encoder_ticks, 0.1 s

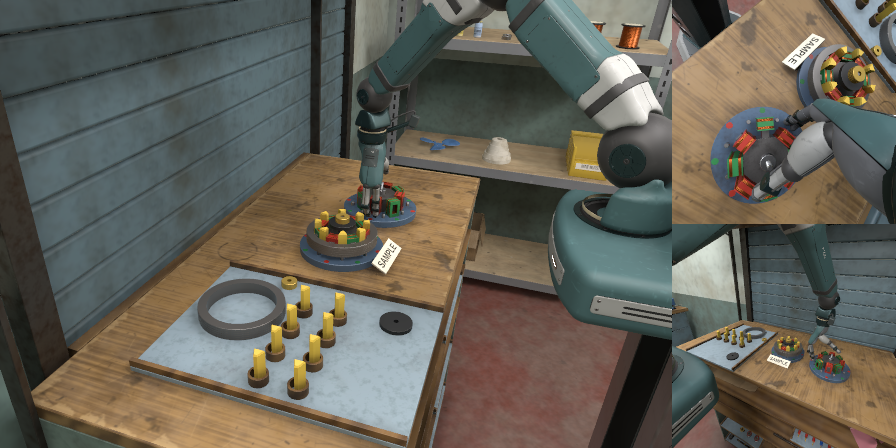R joints 29 44 94 43 -116, 505 -287 67, -3 -60 -80, 3 80 -60, 96, tips 15 -12 123, 21 105 125, 4 106 126. Torso joints 656. Base. Camera 270 846 571, 25 -85 -46, -95 -30 3
2375,2544,3118,2533,726,96,15,-12,123,21,105,125,4,106,126,656,0,0,2048

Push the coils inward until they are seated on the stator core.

2363,2516,3169,2510,636,96,16,-12,123,21,105,124,4,106,126,656,0,0,2048
